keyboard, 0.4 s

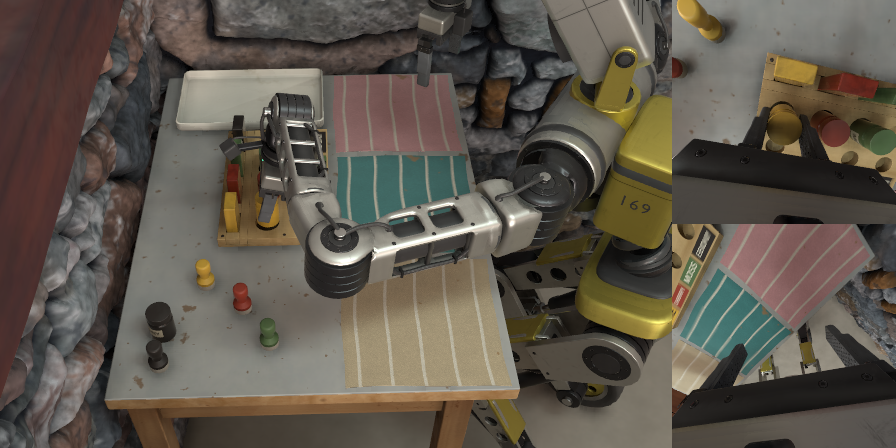R 184 807 1137, 0 100 0, 55 0 84, 110. L -126 943 909, -26 97 -1, -2 0 100, 38. Base. Camera 1004, 0 74 68, 100 0 0

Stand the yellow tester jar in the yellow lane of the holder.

L> f6 x12
